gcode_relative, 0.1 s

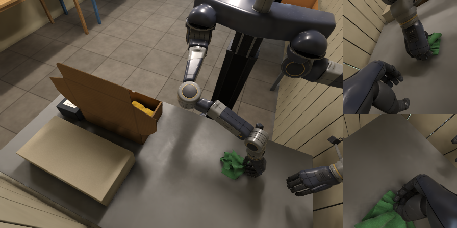R 410 192 807, 0 -32 -95, 0 95 -32, 1, tips 16 41 123, 21 58 126, 4 56 125, -13 58 122, -29 61 110. L 452 364 902, 0 0 -100, -53 85 0, 40, tips 15 -19 124, 21 -74 126, 4 -74 126, -12 -75 122, -27 -77 109. Base. Camera 858 -24 1642, -55 -21 -81, -40 92 4

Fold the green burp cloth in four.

T1 G91 G1 X0.6 Y2.7 Z0.2 A1.1 B0.0 C0.0 S27.5
T1 M100 (index) 0.0 2.5 0.0
